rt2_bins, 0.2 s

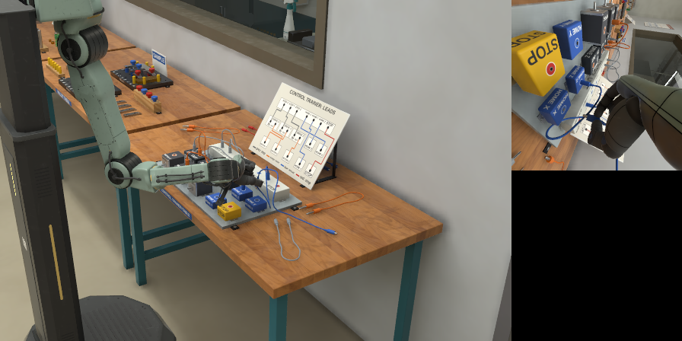R 548 -246 112, 86 -9 -50, 10 99 0, 0, tips 21 41 129, 25 66 132, 8 55 75, -13 52 67. Base. Camera -466 -1844 1078, 48 76 -44, 85 -53 1

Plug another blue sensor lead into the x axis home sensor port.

0 128 128 125 128 128 128 255 128 128 128 128 128 128 128 128 128 128 128 128 128 128 128
